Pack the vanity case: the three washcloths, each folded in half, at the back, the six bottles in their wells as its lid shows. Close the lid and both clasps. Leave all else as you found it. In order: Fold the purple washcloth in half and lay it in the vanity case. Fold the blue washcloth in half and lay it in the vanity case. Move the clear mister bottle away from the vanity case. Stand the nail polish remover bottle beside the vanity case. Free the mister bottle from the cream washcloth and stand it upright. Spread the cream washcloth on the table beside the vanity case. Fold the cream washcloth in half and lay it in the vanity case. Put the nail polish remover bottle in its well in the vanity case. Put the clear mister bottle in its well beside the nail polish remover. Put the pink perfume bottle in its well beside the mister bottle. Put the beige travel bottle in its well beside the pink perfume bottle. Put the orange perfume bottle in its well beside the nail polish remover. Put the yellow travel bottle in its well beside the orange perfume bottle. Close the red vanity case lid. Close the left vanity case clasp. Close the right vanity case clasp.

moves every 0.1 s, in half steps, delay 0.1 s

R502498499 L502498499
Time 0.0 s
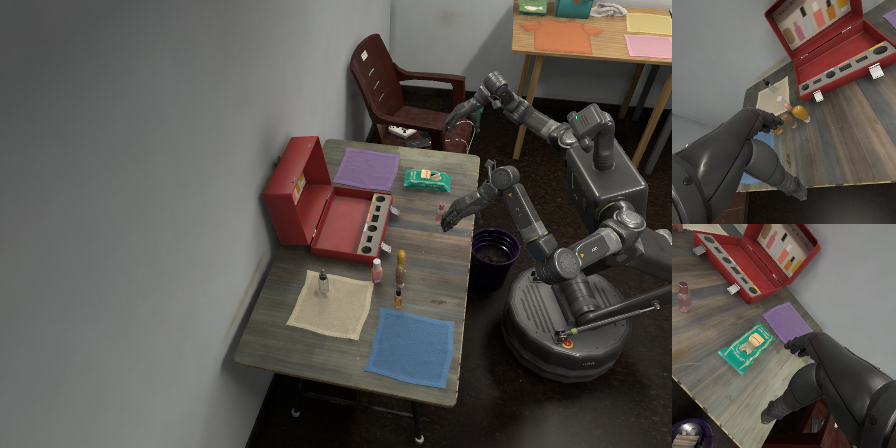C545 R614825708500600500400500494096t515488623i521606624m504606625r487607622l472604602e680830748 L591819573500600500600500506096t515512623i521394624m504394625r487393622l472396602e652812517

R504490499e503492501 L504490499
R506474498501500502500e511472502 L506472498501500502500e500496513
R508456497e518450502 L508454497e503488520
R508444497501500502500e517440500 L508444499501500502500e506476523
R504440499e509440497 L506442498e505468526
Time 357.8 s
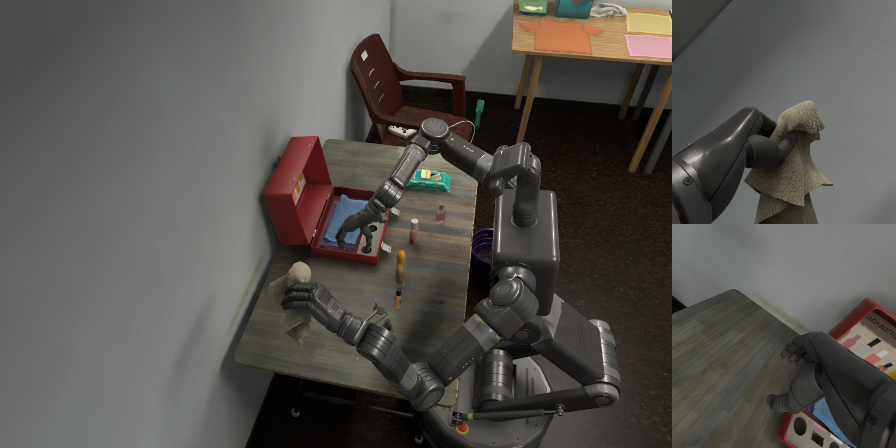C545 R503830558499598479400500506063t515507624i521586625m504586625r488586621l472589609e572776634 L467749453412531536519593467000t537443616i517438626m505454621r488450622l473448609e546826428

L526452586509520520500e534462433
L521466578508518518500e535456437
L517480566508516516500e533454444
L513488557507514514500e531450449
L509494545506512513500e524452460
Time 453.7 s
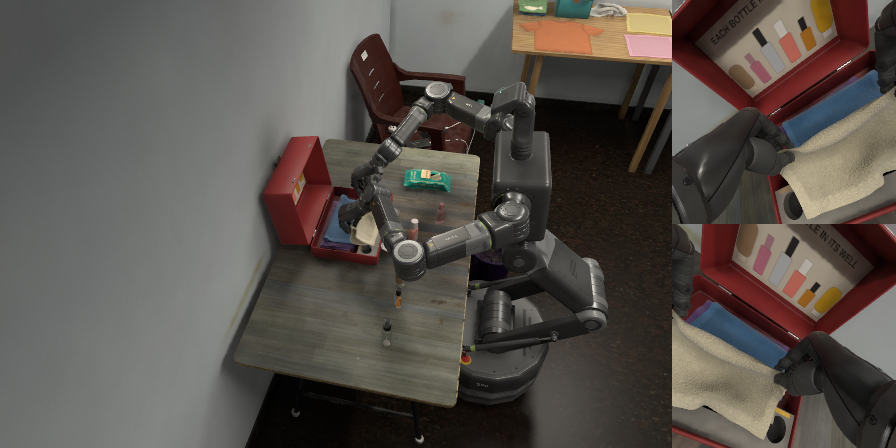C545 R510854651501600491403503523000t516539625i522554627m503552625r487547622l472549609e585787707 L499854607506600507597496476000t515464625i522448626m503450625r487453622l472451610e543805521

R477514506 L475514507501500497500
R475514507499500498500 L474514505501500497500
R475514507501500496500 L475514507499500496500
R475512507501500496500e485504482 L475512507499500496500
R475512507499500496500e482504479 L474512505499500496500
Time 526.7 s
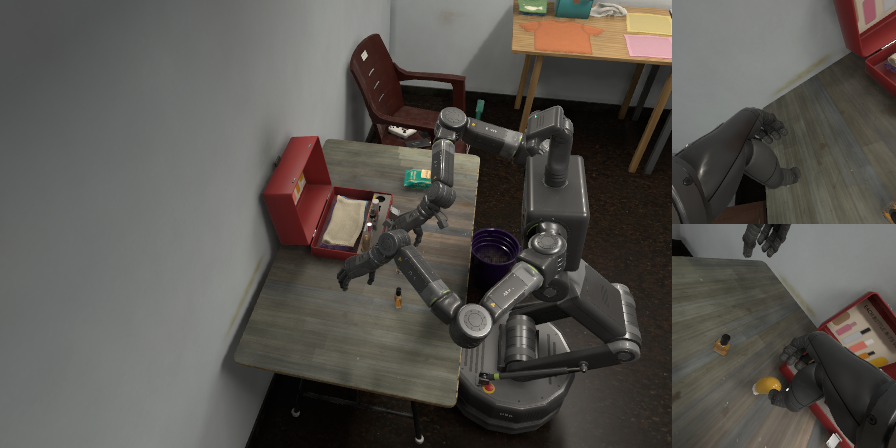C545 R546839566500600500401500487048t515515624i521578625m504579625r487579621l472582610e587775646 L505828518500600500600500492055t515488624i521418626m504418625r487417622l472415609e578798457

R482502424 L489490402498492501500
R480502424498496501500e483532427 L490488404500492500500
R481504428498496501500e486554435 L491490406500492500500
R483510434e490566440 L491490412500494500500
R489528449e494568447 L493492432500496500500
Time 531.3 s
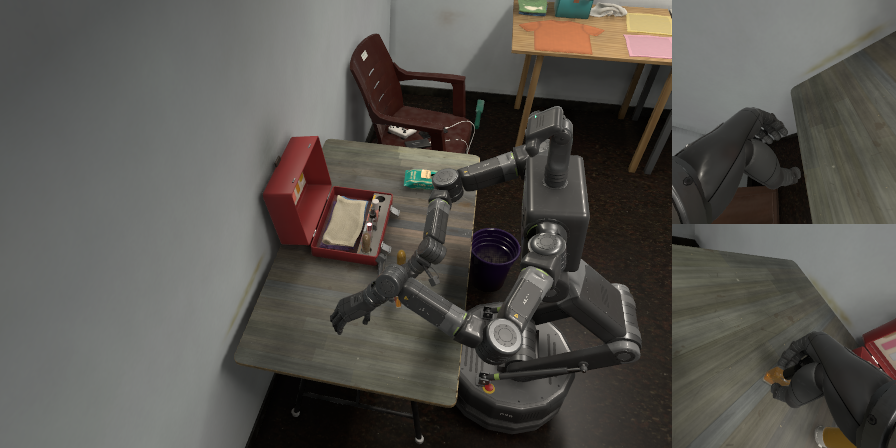C545 R539871537500600500401500484026t515525624i521566625m504566625r487566622l472568609e586818618 L500825482500600500600500502055t515488624i521418626m504418625r487417622l472415609e591796445

Rt500504500i500495500m500495500r500495500l500495500
Rt500504500i500495500m500495500r500495500l500495500
Rt500504500i500495500m500495500r500495500l500495500
Rt500499500m500495500r500495500l500495500
Rt500504499i500498499m500500499r500496500l500496500
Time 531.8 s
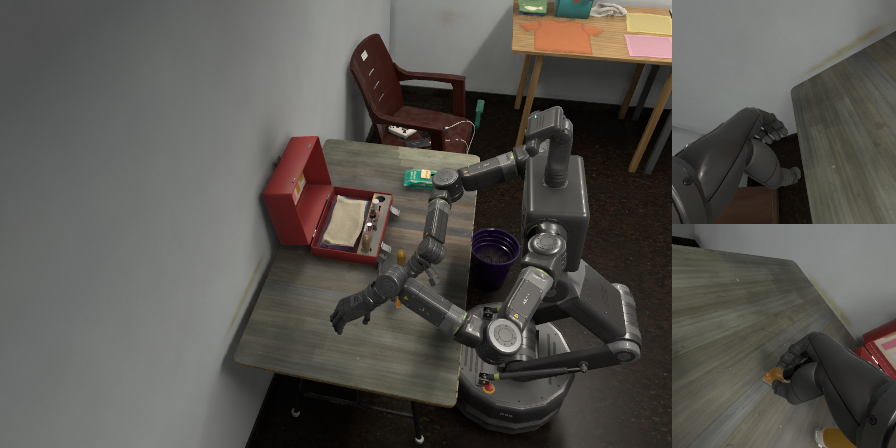C545 R538871537500600500401500484015t515530625i521559626m504559626r487558622l472560609e586818618 L500825482500600500600500502055t515488624i521418626m504418625r487417622l472415609e591796445

Rt501511497i500496498m500500499
Rt501517495i500495497m500499498
Rt501514496i500493498m500496499
Ri500491497m500494498r500499500l500499500
hold
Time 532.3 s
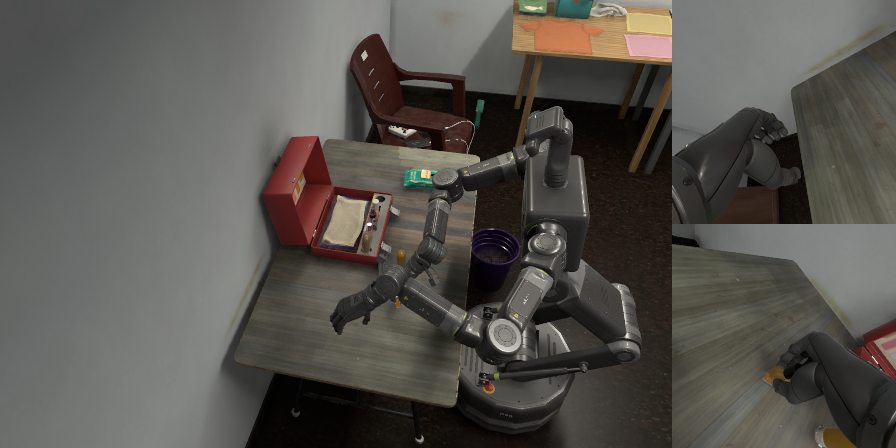C545 R539871537500600500401500484012t515532624i521560625m504560626r487554622l472556609e586818618 L500825482500600500600500502055t515488624i521418626m504418625r487417622l472415609e591796445

Ri499491497
hold
hold
hold
hold
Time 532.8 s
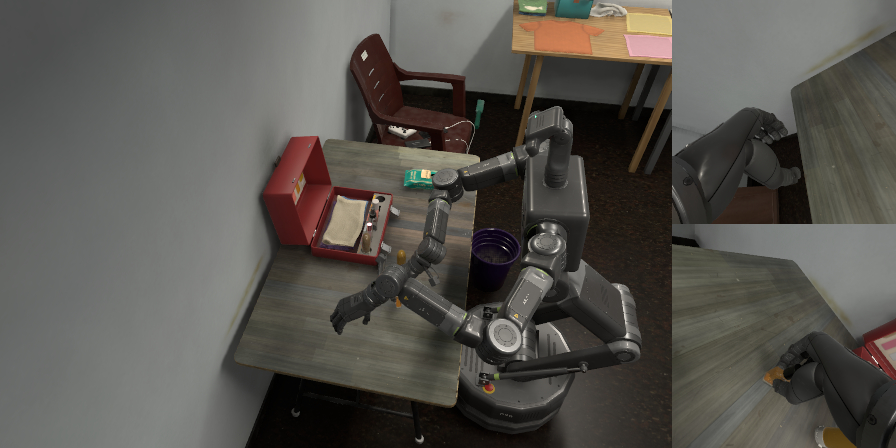C545 R539871537500600500401500484012t515532624i521559625m503559625r487553622l472555609e586818618 L500825482500600500600500502055t515488624i521418626m504418625r487417622l472415609e591796445

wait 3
R503490501
R503482501
R503468501
R503454501
R503438501
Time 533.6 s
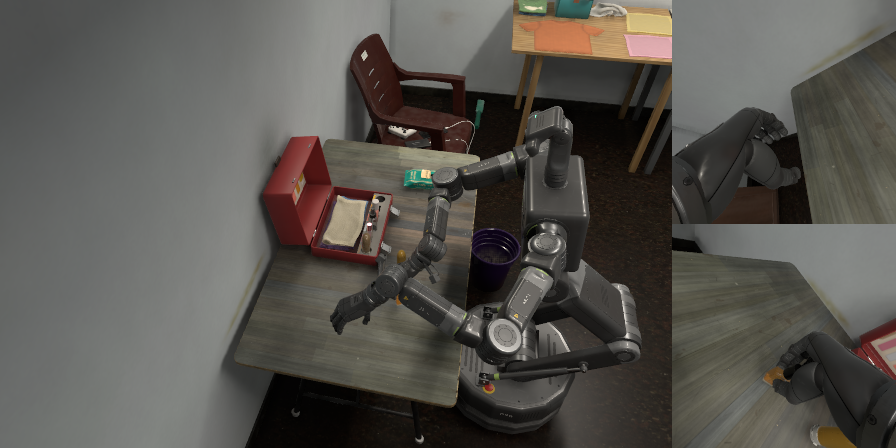C545 R539866537500600500401500484012t515532624i521559625m503559625r487553622l472555609e586817618 L500825482500600500600500502055t515488624i521418626m504418625r487417622l472415609e591796445

R501426502
R503420501e487448498
R503418503e485430501
R503426509e487430506
R503436522e492432520
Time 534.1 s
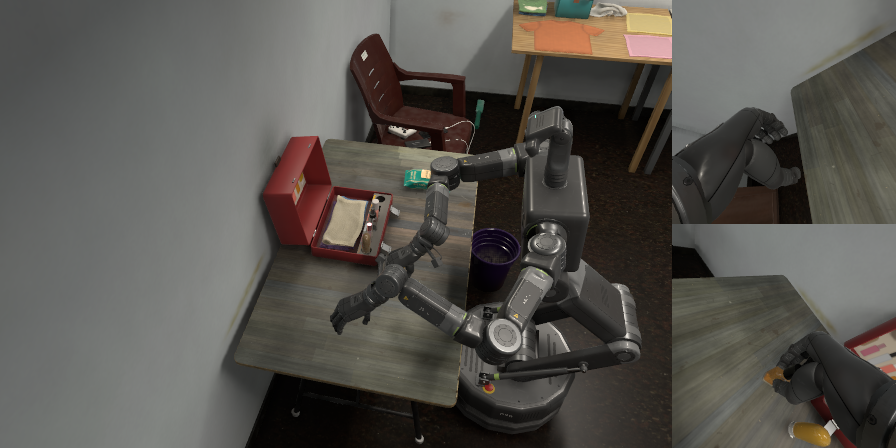C545 R539845538500600500401500484012t515532624i521559625m503559625r487553622l472555609e582801620 L500825482500600500600500502055t515488624i521418626m504418625r487417622l472415609e591796445

R506454540500504500500e496454531
R507468557500506500500e501474544
R510484571500508500500
R508490578500508500500
R509496581500508500500
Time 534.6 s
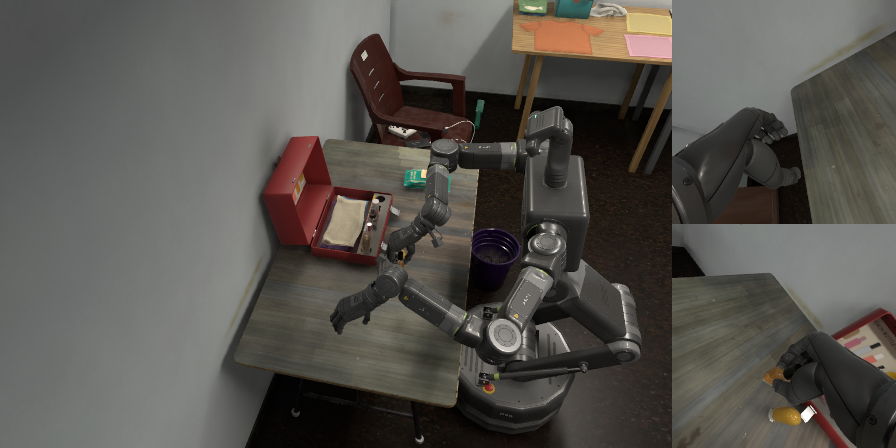C545 R540838553499600500401499489012t515532624i521559625m503559625r487553622l472555609e583795634 L500825482500600500600500502055t515488624i521418626m504418625r487417622l472415609e591796445

R509496580502508499500
R509496580502508499500e518496564
R509494580499508498500e520498565
R509496581499508498500e524512564
R508498584500508500500
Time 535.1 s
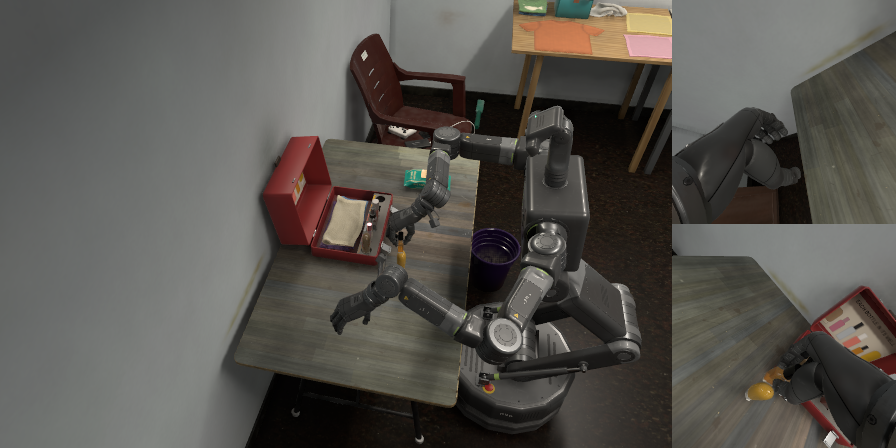C545 R542837572500600500400500496012t515532624i521559625m503559625r487553622l472555609e587795648 L500825482500600500600500502055t515488624i521418626m504418625r487417622l472415609e592796445

R505498583500508500500
R506502578502508499500
R504504579502508499500
R500506580500508500500
R501506582500508500500
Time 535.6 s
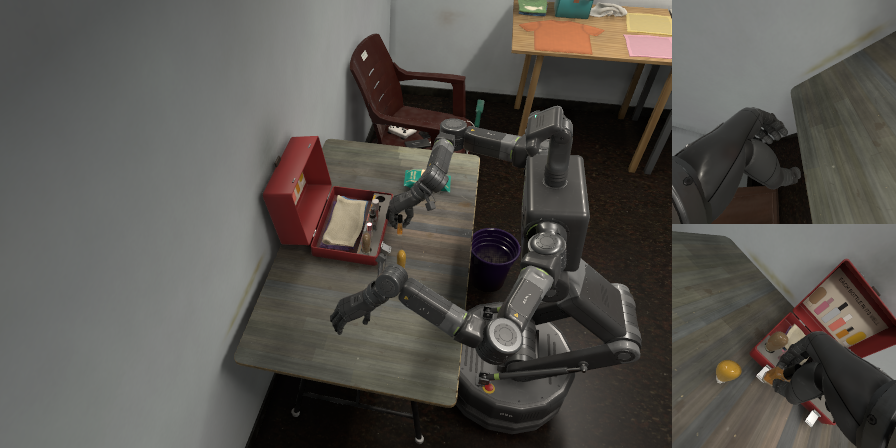C545 R542839593500600500400500503012t515532624i521559625m503559625r487553622l472555609e595798665 L500825482500600500600500502055t515488624i521418626m504418625r487417622l472415609e592796445

R503506582500508500500e542498553
R502506580500508500500e543496551
R500506580500508500500e544500546
R501506582500508500500e547502543
R503506582500510500500e545502539
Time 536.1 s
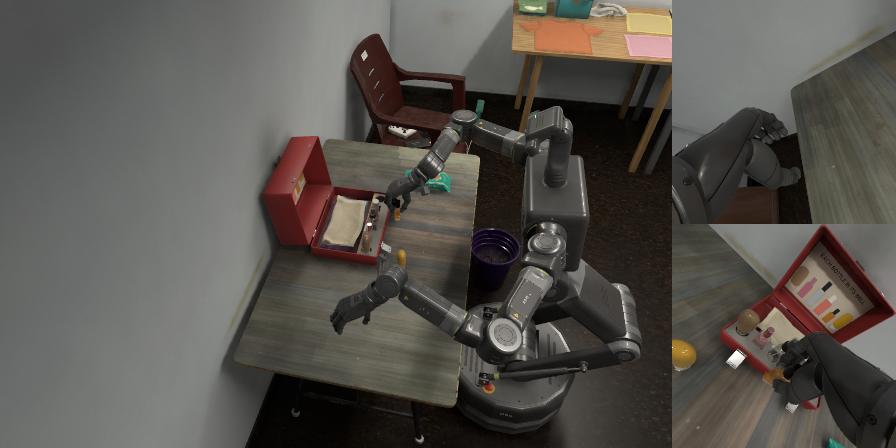C545 R542841615500600500401500511012t515532624i521559625m503559625r487553622l472555609e607799679 L500825482500600500600500502055t515488624i521418626m504418625r487417622l472415609e592796445

R500506580500510500500e547502537
R500508578500508500500e546502535
R490508573500508500500
R481512566500508500500
R463514553501506502500
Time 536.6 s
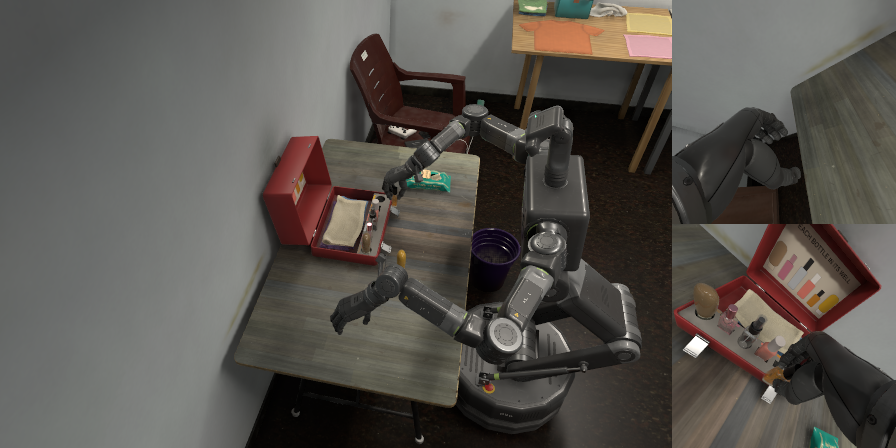C545 R540844637500600500402500519012t515532624i521559625m503559625r487553622l472555609e620799689 L500825482500600500600500502055t515488624i521418626m504418625r487417622l472415609e592796445

R451520542501506502500
R445524532500506500500
R447526523
R465532514501502502500t500512496m501494497
R486536507e490510491
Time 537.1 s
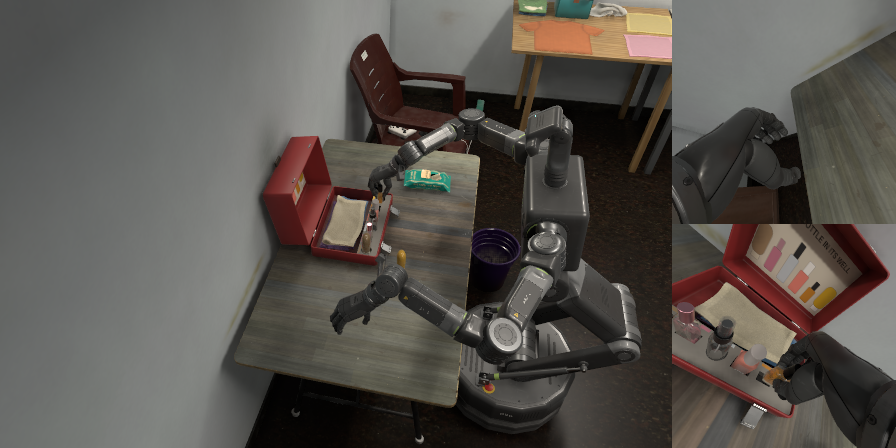C545 R527850644500600500403500523012t515532624i521559625m503559625r487553622l472555609e616802686 L500825482500600500600500502055t515488624i521418626m504418625r487417622l472415609e592796445

R499528503
R501516502
R503508501
hold
hold
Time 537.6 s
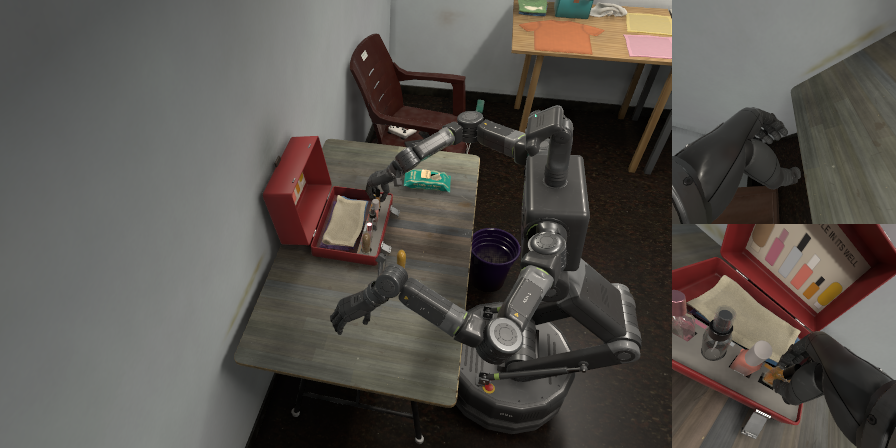C545 R526856645500600500403500523012t515531624i521559625m504559625r487553622l472555609e615804685 L500825482500600500600500502055t515488624i521418626m504418625r487417622l472415609e592796445

R503498501
hold
R503502501
R503506501499502498500
R503510501
R502508499
R502508499
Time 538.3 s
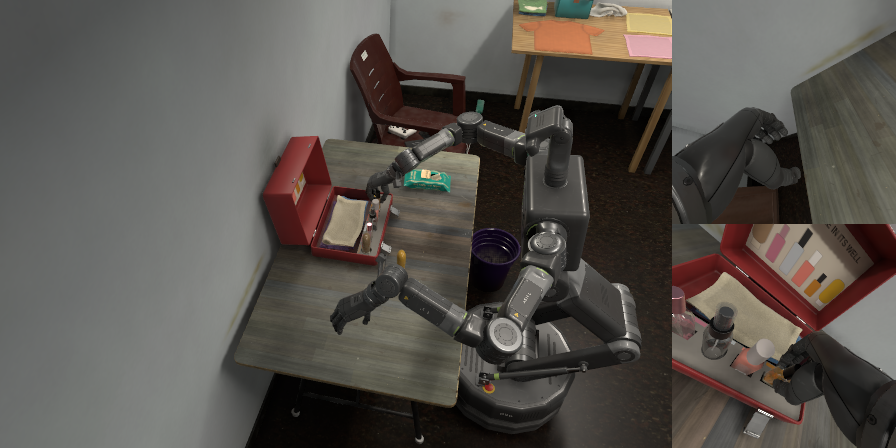C545 R526858645501600500403501524012t515531624i521559625m504559625r487553622l472555609e615805685 L500825482500600500600500502055t515488624i521418626m504418625r487417622l472415609e592796445

R503508501
R503508501
R503508501
R503508501
R503508501
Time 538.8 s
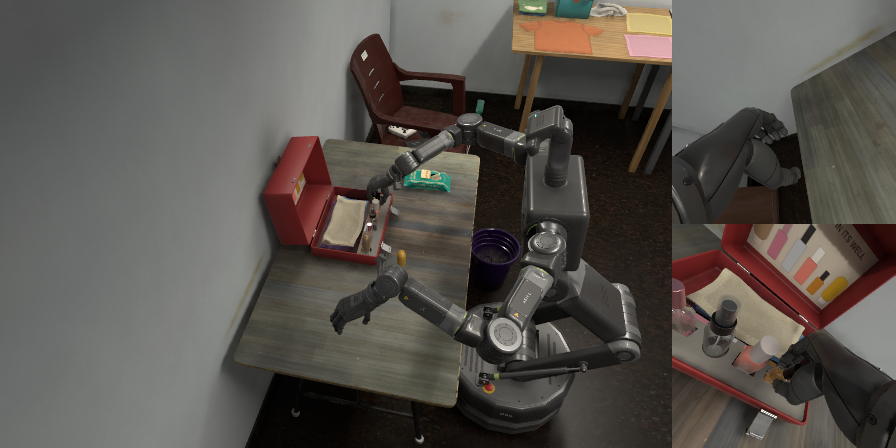C545 R526861645501600500403501524012t515531624i521559625m504559625r487553622l472555609e615806685 L500825482500600500600500502055t515488624i521418626m504418625r487417622l472415609e592796445

R501506502
R501506502
R503508501
R503508501
R503508501
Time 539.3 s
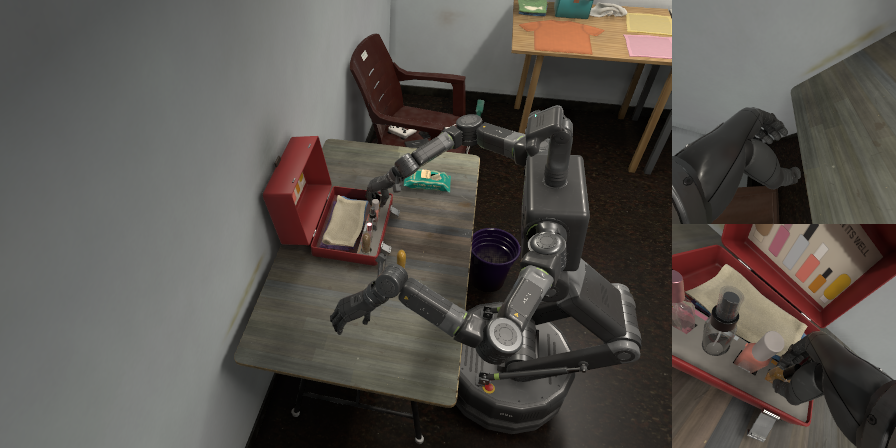C545 R526864645500600500403500524012t515531624i521559625m504559625r487553622l472555609e615808684 L500825482500600500600500502055t515488624i521418626m504418625r487417622l472415609e592796445

R503508501
R503506501
R503496501
hold
hold
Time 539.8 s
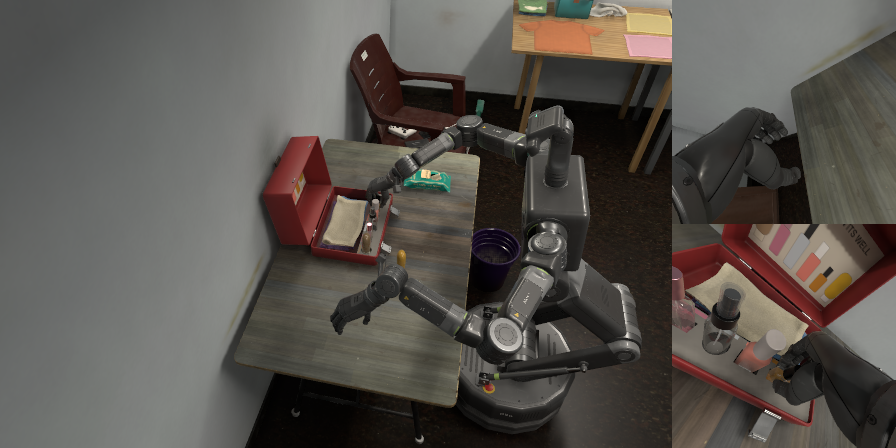C545 R526864645500600500403500524012t515531624i521558625m504558625r487553622l472555609e615808684 L500825482500600500600500502055t515488624i521418626m504418625r487417622l472415609e592796445

R503498501
hold
hold
Rt501507499i500496499m500498499
Rt499500500i500499500m500499500
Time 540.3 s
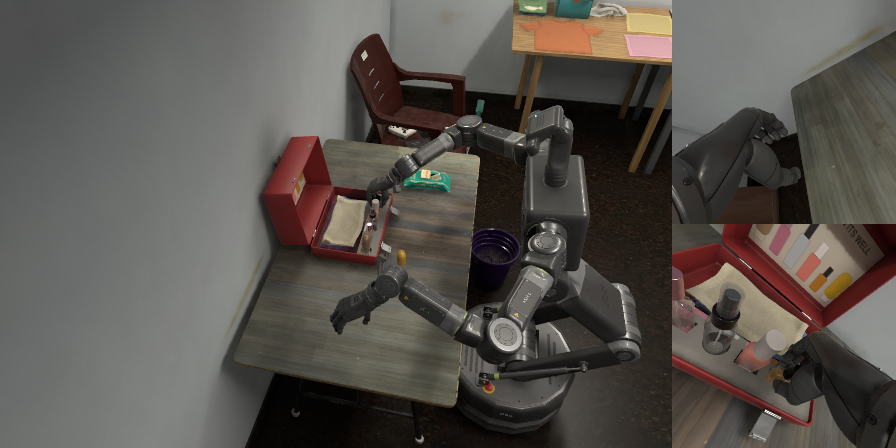C545 R526864645500600500403500524012t515531624i521558625m504558625r487553622l472555609e615808684 L500825482500600500600500502055t515488624i521418626m504418625r487417622l472415609e592796445

Rt500499500i500501500m500501500r500501500l500501500
Rt500499500i500502500m500502500r500502500l500502500
Rt500498500i500503500m500502500r500503500l500503500
Rt500498500i500503500m500503500r500504500l500504500
Rt500492500i500510500m500510500r500509500l500509500
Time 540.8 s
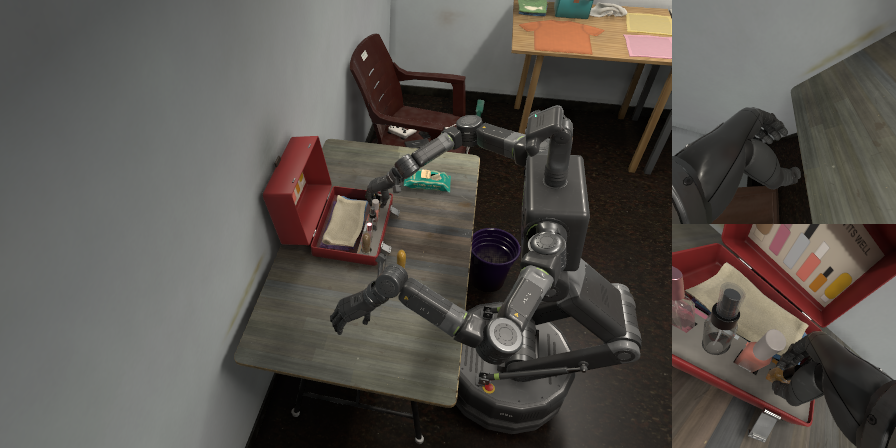C545 R526864645500600500403500524019t515528624i521562625m504561625r487557622l472558609e615808684 L500825482500600500600500502055t515488624i521418626m504418625r487417622l472415609e592796445

Ri500510500m500510500r500513500l500514500
Rt500496500l500512500
Rm500503500r500509500l500508500
hold
hold
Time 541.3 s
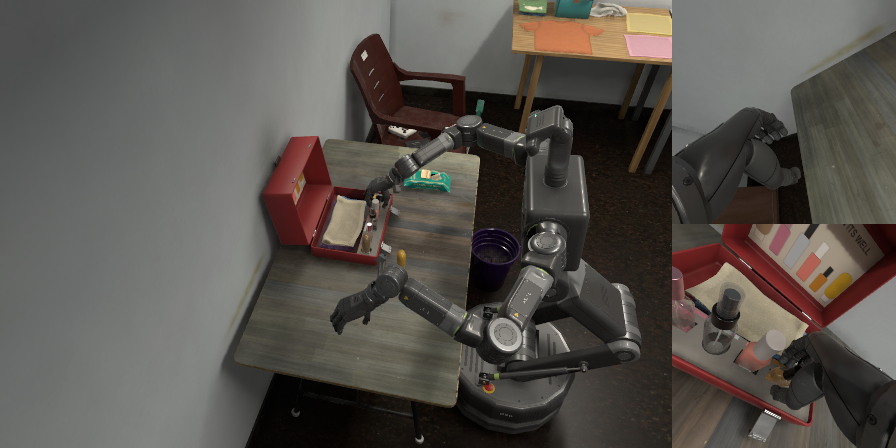C545 R526864645500600500403500524035t515522624i521572625m504572625r487571622l472573609e615808684 L500825482500600500600500502055t515488624i521418626m504418625r487417622l472415609e592796445

hold
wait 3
R503488501
R503468501
R502452499
R502448499
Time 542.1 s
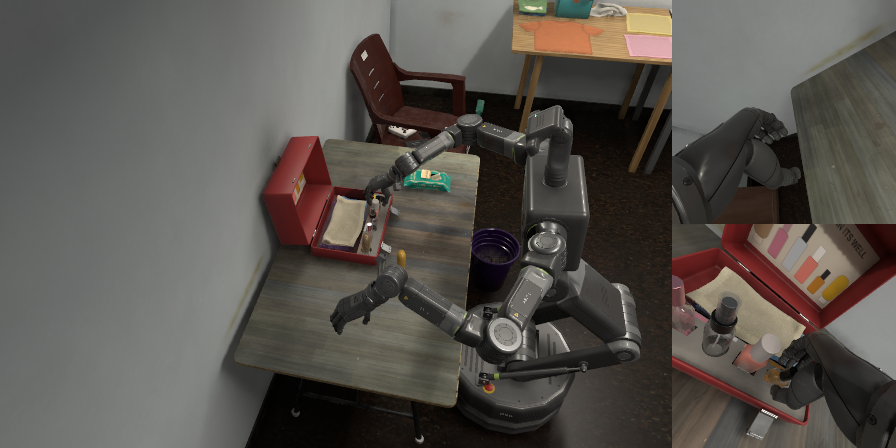C545 R526860645500600500403500524035t515522624i521572625m504572625r487573622l472574609e615807685 L500825482500600500600500502055t515488624i521418626m504418625r487417622l472415609e592796445

R503448501
R501448504
R501458502
hold
hold
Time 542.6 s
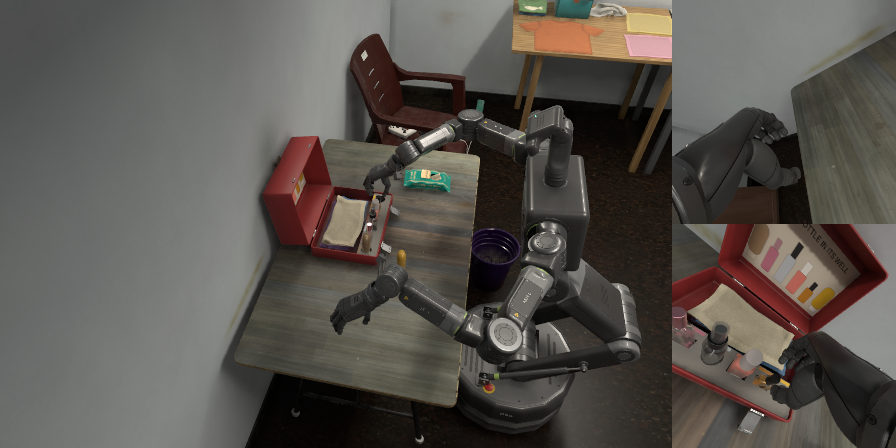C545 R526848645500600500403500524035t515522624i521572625m504572625r487573622l472574609e615802685 L500825482500600500600500502055t515488624i521418626m504418625r487417622l472415609e592796445

hold
R503498501
hold
R506496500t500495500i500506500m500506500r500505500l500506500
R511496496t500489500i500511500m500511500r500511500l500510500
R525492491500498500500t500487500i500513500m500513500r500512500l501510500
R539490484500496500500e515492512
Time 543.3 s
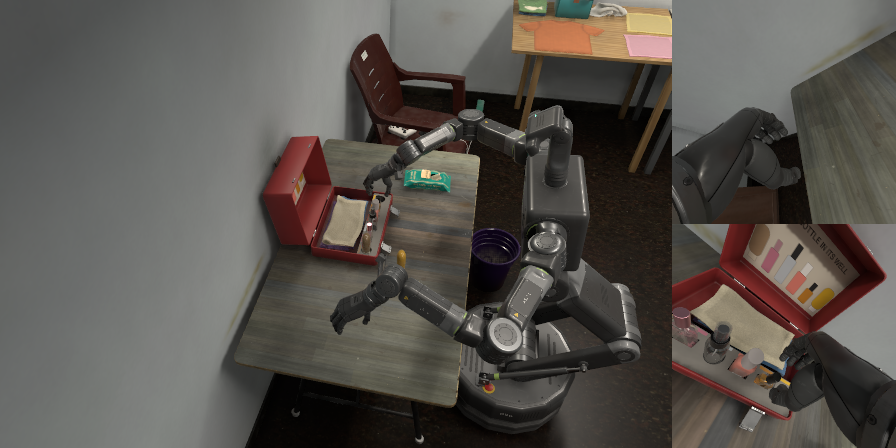C545 R527848644500600500403500524051t515514624i521580626m504580625r487581622l472582609e615802686 L500825482500600500600500502055t515488624i521418626m504418625r487417622l472415609e592796445

R553486475501494502500e520490516
R565484467501494502500i500501500m500501500l499502500e523492517
R565484456500494500500l499503500e514494510
R553484446500492500500
R534486433499492498500
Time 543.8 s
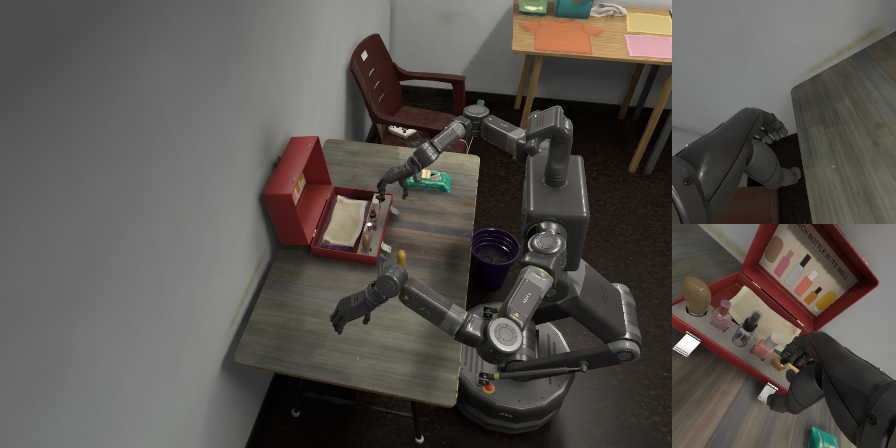C545 R542844635499600501402499519063t514508624i521586626m504586625r487586622l472589609e620800689 L500825482500600500600500502055t515488624i521418626m504418625r487417622l472415609e592796445

R517492420499492498500
R503494412500492500500
R500494409500494500500
R501494411500494500500e441498446
R500494409498492501500e444494443
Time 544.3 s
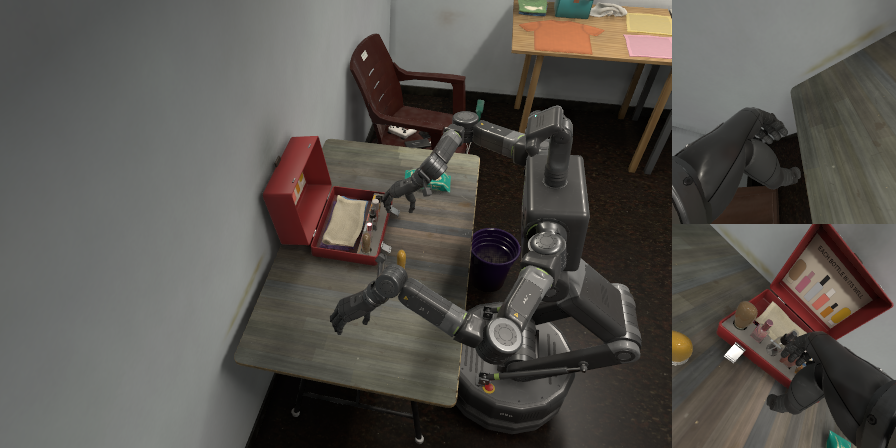C545 R545843613500600500401500512063t515508624i521586626m504586625r487586622l472589609e609801681 L500825482500600500600500502055t515488624i521418626m504418625r487417622l472415609e592796445

R500494409498492501500
R500494409500492500500
R500496409500492500500
R499494411500494500500
R500498415500494500500e461496431
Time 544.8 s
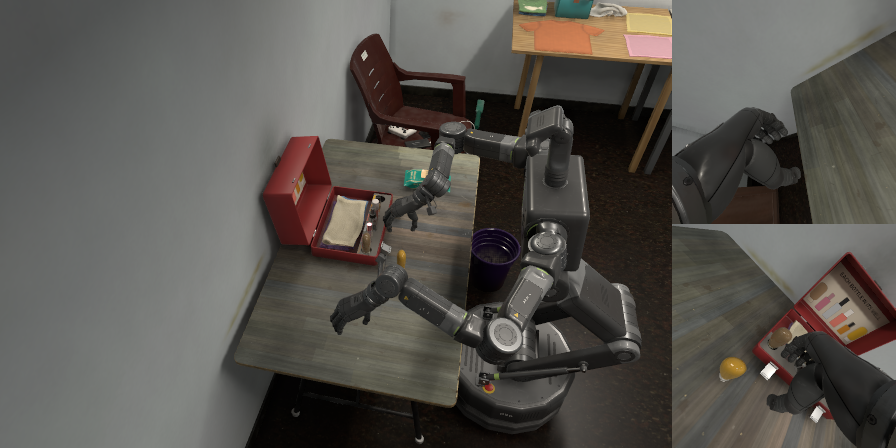C545 R544842586500600500400500505063t515508624i521586626m504586625r487586622l472589609e593801660 L500825482500600500600500502055t515488624i521418626m504418625r487417622l472415609e592796445

R500504422498494501500e467498435
R502516444498494501500
R501532472
R502536493
R503528501
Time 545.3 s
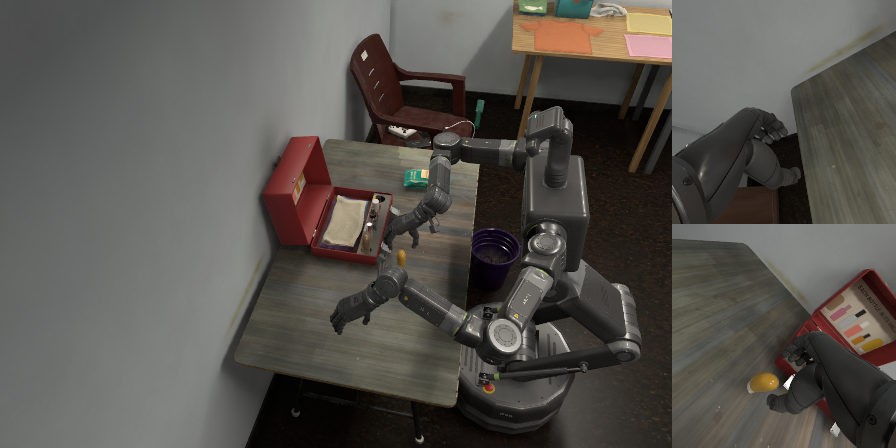C545 R544848573500600500400500501063t515508624i521586626m504586625r487586622l472589609e588804650 L500825482500600500600500502055t515488624i521418626m504418625r487417622l472415609e592796445

R503514501
hold
hold
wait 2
R501502504t500505500i500496500m500495500r500495500l500497500
R501506504
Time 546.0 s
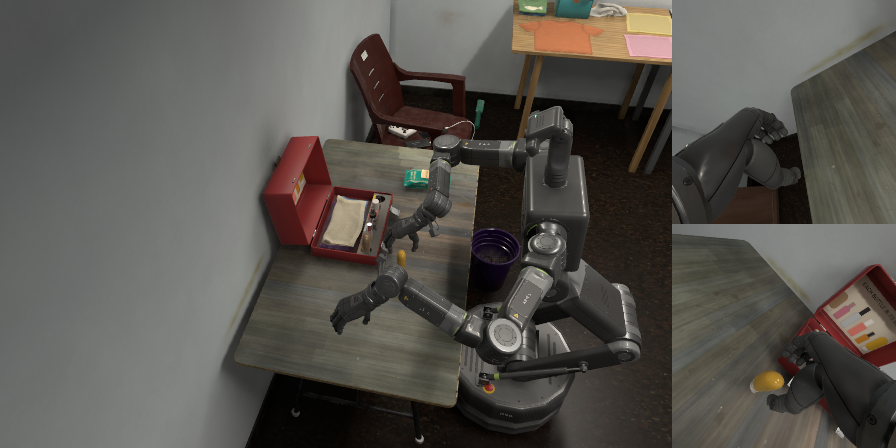C545 R544850573500600500400500501063t515508624i521586626m504586625r487586622l472589609e589805650 L500825482500600500600500502055t515488624i521418626m504418625r487417622l472415609e592796445

R503514501t500501500i500501500m500499500l500497500
R503520501t501505500i500498500m500499500l500498500
R503528501500502500500t500501500m500499500l500499500
R501530502t500504500l500499500
R503530501t500499500
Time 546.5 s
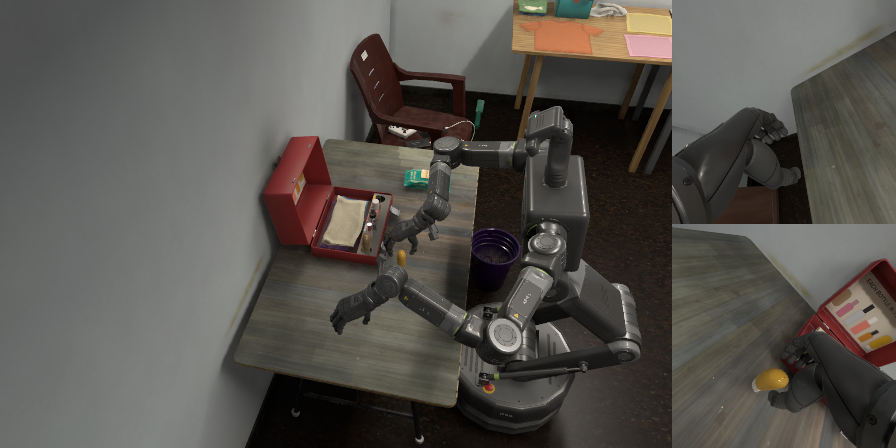C545 R544856573500600500400500502053t515513624i521582626m504582625r487581622l473584610e589809650 L500825482500600500600500502055t515488624i521418626m504418625r487417622l472415609e592796445

R503524501e501508497
R501516502
R501510502
hold
hold
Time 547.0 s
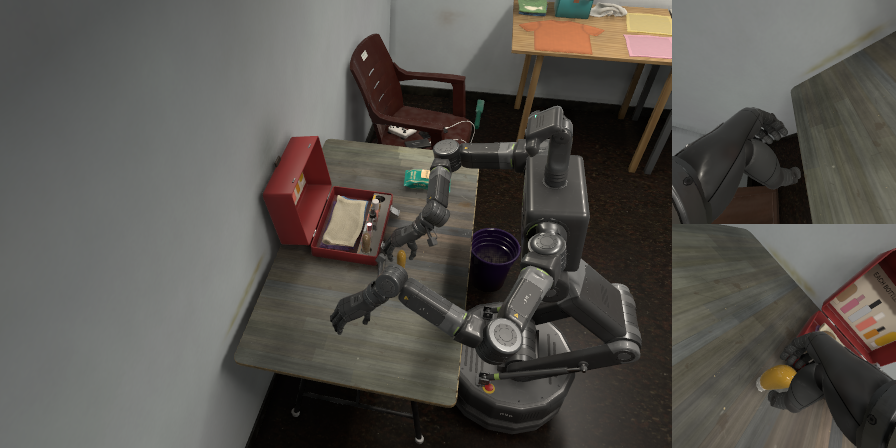C545 R544861573500600500400500502053t515513624i521581626m504581625r487581622l473584610e590811650 L500825482500600500600500502055t515488624i521418626m504418625r487417622l472415609e592796445

hold
Rt500505500i500495500m500495500r500495500l500497500
hold
Ri500495500m500495500r500495500l500497500
Rt500504500i500495500m500495500r500495500l500497500
Rt500504500i500494500m500495500r500495500l500497500
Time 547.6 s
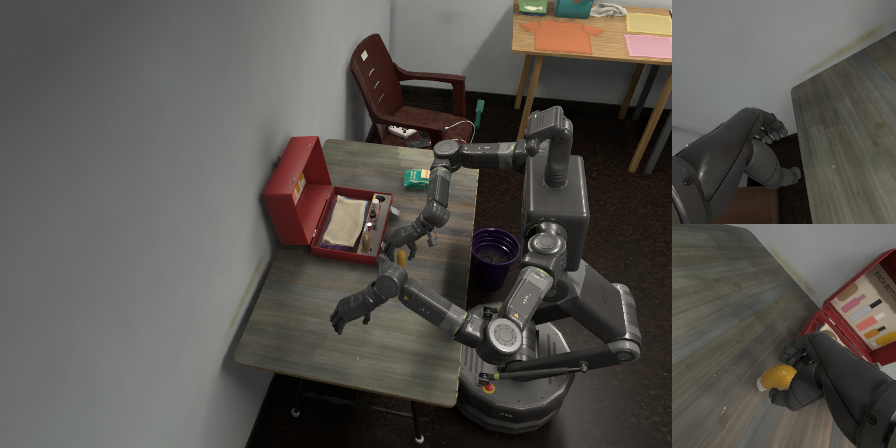C545 R544861573500600500400500502043t515517624i521576626m504576625r487576622l473580610e590811650 L500825482500600500600500502055t515488624i521418626m504418625r487417622l472415609e592796445

Rt500504500i500494500m500495500r500495500l500497500
Rt500504500i500494500m500495500r500495500l500497500
Rt500504500i500494500m500495500r500495500l500497500
Rt500504500i500494500m500495500r500495500l500497500
Rt500504500i500494500m500495500r500495500l500497500
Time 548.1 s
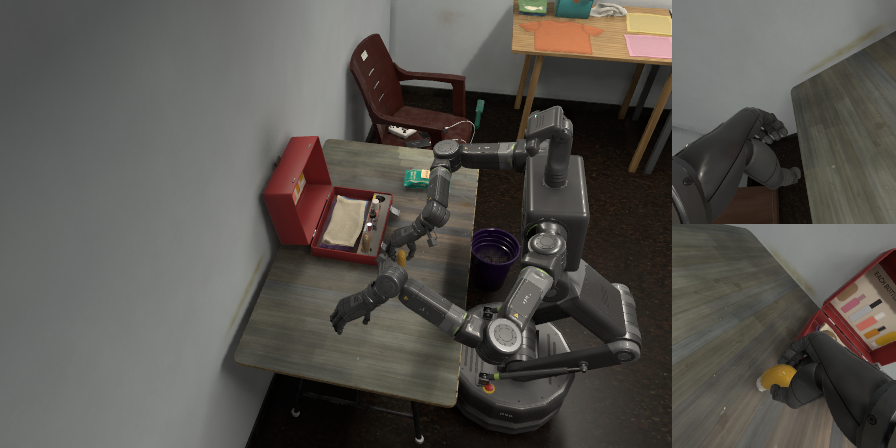C545 R544861573500600500400500502028t515523624i521566626m504567625r487567622l473575610e590811650 L500825482500600500600500502055t515488624i521418626m504418625r487417622l472415609e592796445

Rt500499500i500499500m500495500r500495500l500496500
Rt500505499i500497499m500500499r500495500l500492500
Rt501512497i500495498m500500499l500489500
Rt501517496i500493498m500499499
Rt501514497i500492498m500497499
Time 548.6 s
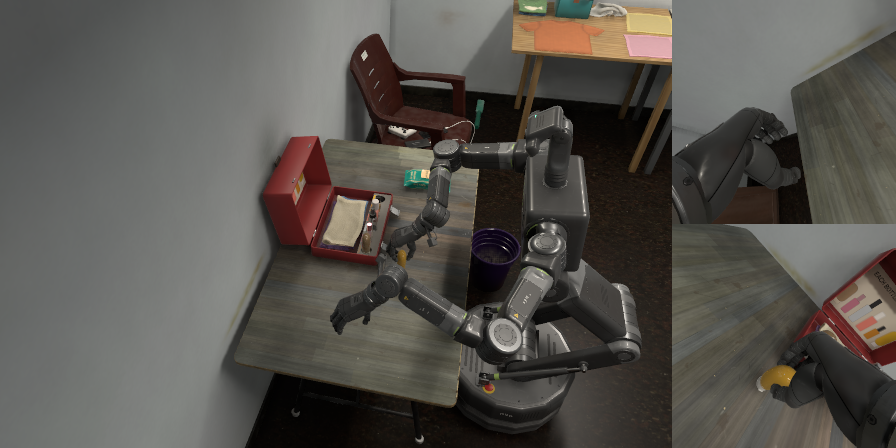C545 R544861573500600500400500502025t515524624i521564626m504566625r487561622l473566610e590811650 L500825482500600500600500502055t515488624i521418626m504418625r487417622l472415609e592796445

Rt501513497i499490497m500495498r500499500
Rl500499500
hold
hold
hold
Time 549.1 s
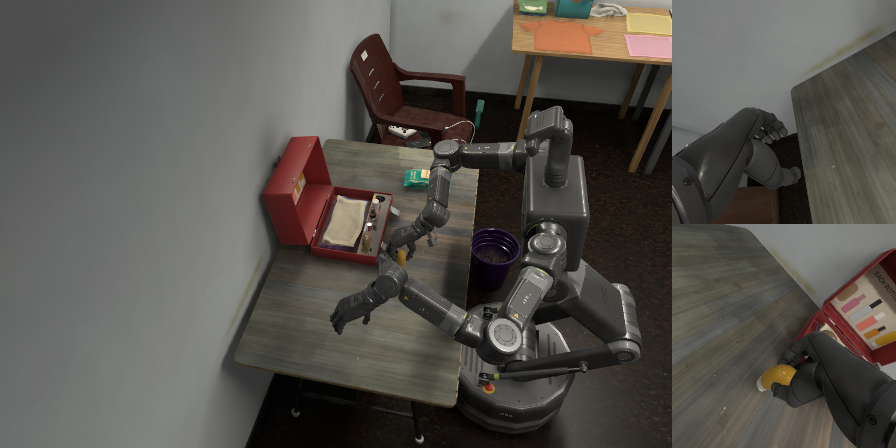C545 R544861573500600500400500502024t515526624i521564626m504566625r487559622l473561610e590811650 L500825482500600500600500502055t515488624i521418626m504418625r487417622l472415609e592796445

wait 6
R503492501
R503484501
R503470501
R503458503
R503446508
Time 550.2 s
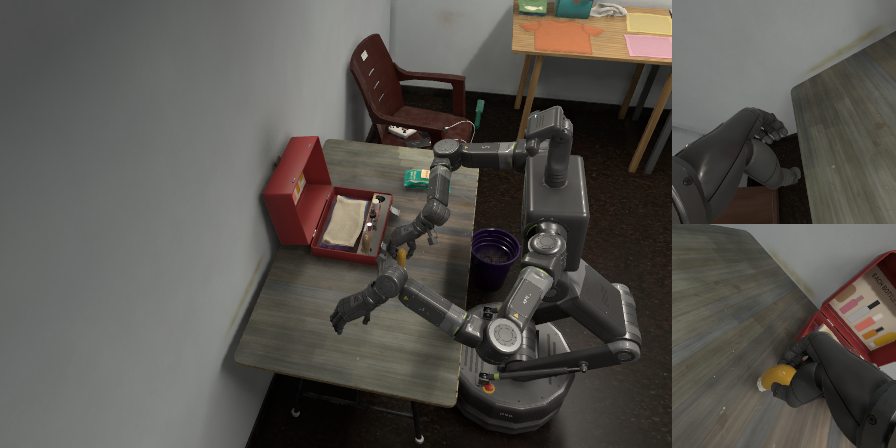C545 R544857573500600500400500502024t515526624i521564626m504566625r487559622l473561610e589808650 L500825482500600500600500502055t515488624i521418626m504418625r487417622l472415609e592796445

R503444516
R505454532500502500500e506470523
R505466551500504500500
R506478566500506500500
R508484571500506500500
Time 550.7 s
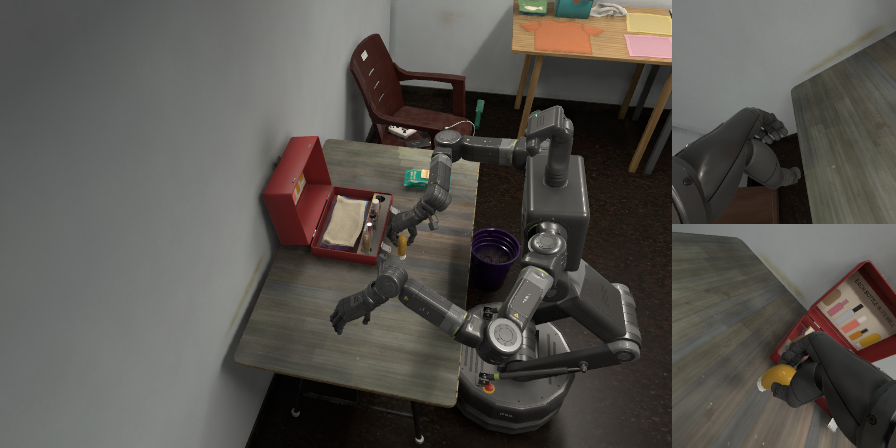C545 R544846581500600500400500504024t515526624i521564626m504566625r487559622l473561610e592803659 L500825482500600500600500502055t515488624i521418626m504418625r487417622l472415609e592795445

R507486574500506500500
R507486574502506499500
R508486573502506499500e535486553
R508486573500506500500t500513496m501496499e540488554
R507488576500506500500e540490549
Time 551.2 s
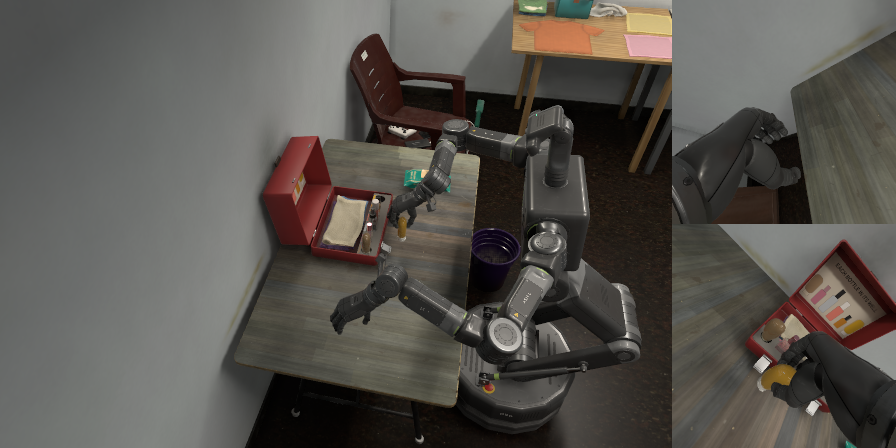C545 R545843599500600500400500509024t515526624i521564626m504566625r487559622l473561610e600801671 L500825482500600500600500502055t515488624i521418626m504418625r487417622l472415609e592796445

R507488574500504500500e544492546
R504490573500504500500e545492544
R502490573500506500500
R500494574500506500500
R500494574500506500500
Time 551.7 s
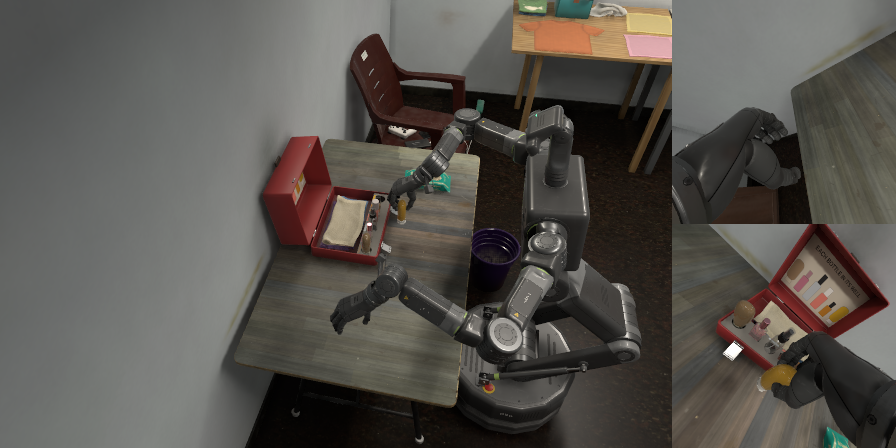C545 R546841620500600500401500514024t515526624i521564626m504566625r487559622l473561610e614799685 L500825482500600500600500502055t515488624i521418626m504418625r487417622l472415609e592796445

R501496576500506500500
R499494577500504500500
R498494575500504500500
R498494573500506500500e537490521
R490496569500506500500e532490519
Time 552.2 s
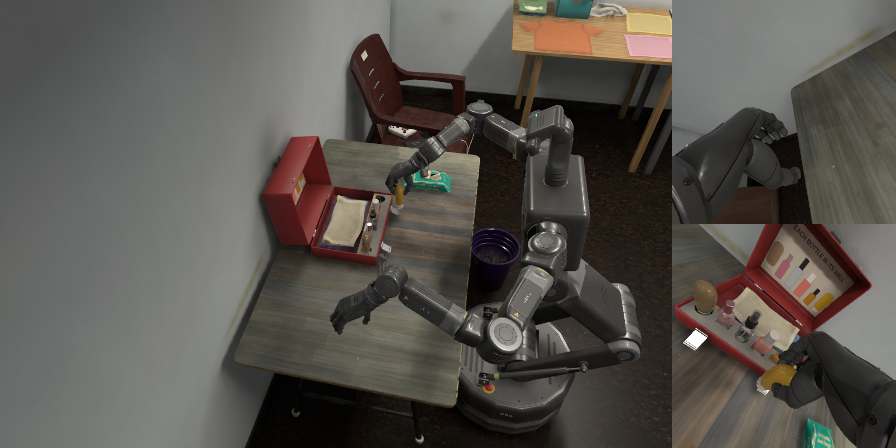C545 R545840640500600500402500519024t515526624i521564626m504566625r487559622l473561610e626798693 L500825482500600500600500502055t515488624i521418626m504418625r487417622l472415609e592796445

R480498564500506500500
R468500554
R456502543501502502500
R447504535501502502500
R445506530
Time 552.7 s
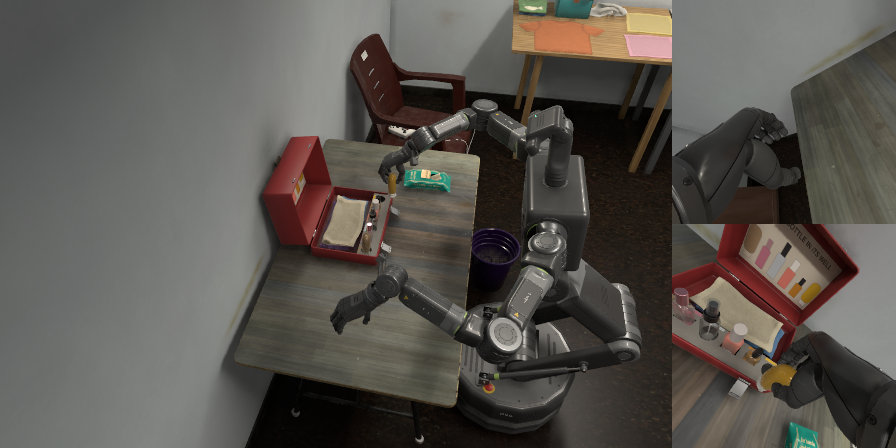C545 R538840654500600500403500522024t515526624i521564626m504566625r487559622l473561610e628798694 L500825482500600500600500502055t515488624i521418626m504418625r487417622l472415609e592796445

R460514520500502500500
R482524508
R497522503
R501514502
R503506501
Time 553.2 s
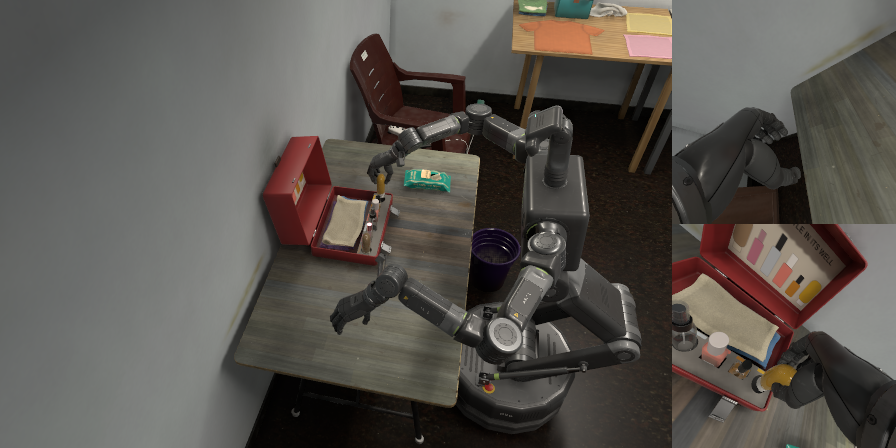C545 R529845658500600500403500523024t515526624i521564626m504566625r487559622l473561610e623800691 L500825482500600500600500502055t515488624i521418626m504418625r487417622l472415609e592796445

hold
R503498501
hold
R503498501
R503502501
